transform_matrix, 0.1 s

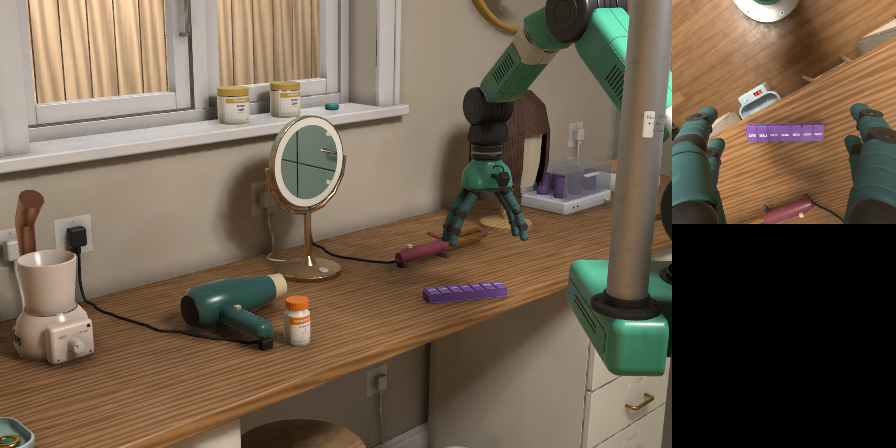R 510 266 160, -5 -2 -100, -30 95 0, 126, tips 18 -74 147, 18 74 147, -18 74 147, -18 -74 147. Camera -1181 486 642, 96 4 -26, 4 -100 0
matrix: -0.952 -0.303 -0.048 0.510 -0.303 0.953 -0.016 0.266 0.050 -0.001 -0.999 0.160; gripper: 0.126; thumb: 0.018 -0.074 0.147; index: 0.018 0.074 0.147; middle: -0.018 0.074 0.147; ring: -0.018 -0.074 0.147

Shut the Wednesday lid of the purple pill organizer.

done
